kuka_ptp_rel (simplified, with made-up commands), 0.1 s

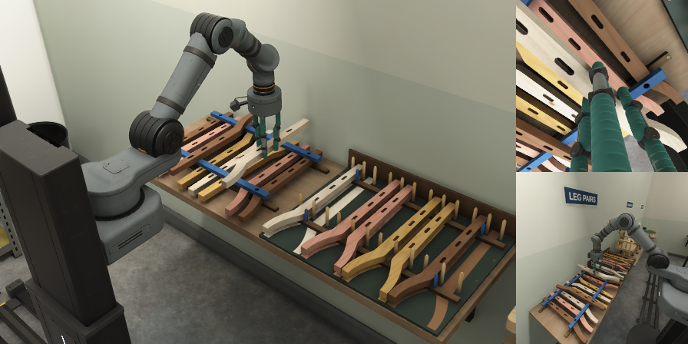R joints 0 -3 43 92 -14 52 -12, 626 21 127, -1 0 -100, 2 -100 0, 44. Torso joints 784. Base. Camera -539 -1075 1159, 59 57 -57, 67 -74 -5

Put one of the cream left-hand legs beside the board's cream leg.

PTP_REL {A1 2.24, A2 0.80, A3 0.31, A4 -0.57, A5 -0.11, A6 0.30, A7 -3.11}
GRIP(32.0)
